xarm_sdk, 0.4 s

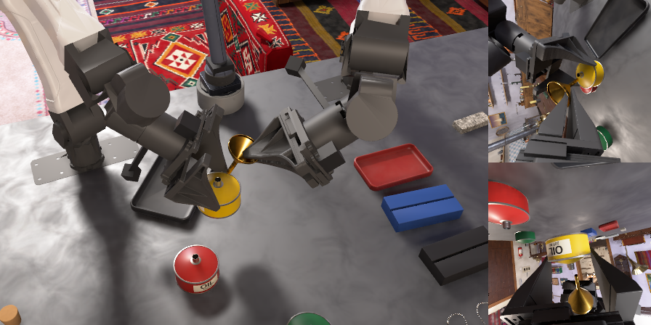R 322 -131 912, 44 70 -55, -85 53 0, 69. L 340 -82 986, -15 -83 -54, 11 53 -84, 5. Camera 827 -305 1519, -64 28 -72, 40 92 0
right.set_servo_cartesian([321.5, -131.4, 911.7, 180.0, 56.4, -122.2])
right.set_gripper_position(780)
left.set_servo_cartesian([339.7, -82.4, 985.6, -122.8, 0.4, 169.3])
left.set_gripper_position(56)

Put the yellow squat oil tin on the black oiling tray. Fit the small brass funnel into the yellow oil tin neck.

right.set_servo_cartesian([321.4, -131.3, 911.8, 180.0, 56.5, -122.1])
right.set_gripper_position(667)
left.set_servo_cartesian([329.6, -96.4, 982.3, -123.2, 2.3, 169.6])
left.set_gripper_position(0)
